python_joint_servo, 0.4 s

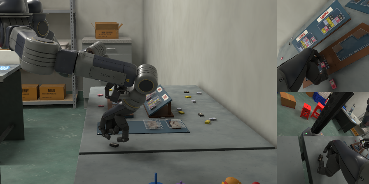R joints 62 80 -100 60 112 -103 -136, 406 -392 15, 0 0 -100, -71 70 0, 17, tips 17 24 106, 17 69 108, 6 43 75, -10 40 66, -21 39 60. L joints 54 50 -89 115 30 -90 53, 429 150 23, -16 0 -99, -99 -2 16, 11, tips 18 -29 107, 18 -64 108, 6 -45 64, -10 -42 58, -22 -42 52. Torso joints 503. Base. Camera 374 -1601 407, 9 98 -19, 100 -9 0
right.servo_j([1.074, 1.393, -1.751, 1.047, 1.951, -1.795, -2.367])
right.gripper.move(0.017)
right.move_thumb(0.017, 0.024, 0.106)
right.move_index(0.017, 0.069, 0.108)
right.move_middle(0.006, 0.043, 0.075)
right.move_ring(-0.010, 0.040, 0.066)
right.move_little(-0.021, 0.039, 0.060)
left.servo_j([0.941, 0.866, -1.555, 2.011, 0.516, -1.578, 0.927])
left.gripper.move(0.011)
left.move_thumb(0.018, -0.029, 0.107)
left.move_index(0.018, -0.064, 0.108)
left.move_middle(0.006, -0.045, 0.064)
left.move_ring(-0.010, -0.042, 0.058)
left.move_little(-0.022, -0.042, 0.052)
torso.move(0.503)
base.move(0.000, 0.000, 0.000)

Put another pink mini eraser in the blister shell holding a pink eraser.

right.servo_j([1.071, 1.368, -1.758, 1.029, 1.931, -1.780, -2.384])
right.move_thumb(0.017, 0.026, 0.106)
right.move_index(0.018, 0.068, 0.108)
right.move_middle(0.006, 0.044, 0.074)
right.move_ring(-0.010, 0.040, 0.067)
left.servo_j([1.040, 0.810, -1.665, 2.067, 0.359, -1.474, 0.956])
left.gripper.move(0.000)
left.move_thumb(0.017, -0.031, 0.105)
left.move_index(0.018, -0.060, 0.106)
left.move_little(-0.021, -0.041, 0.053)
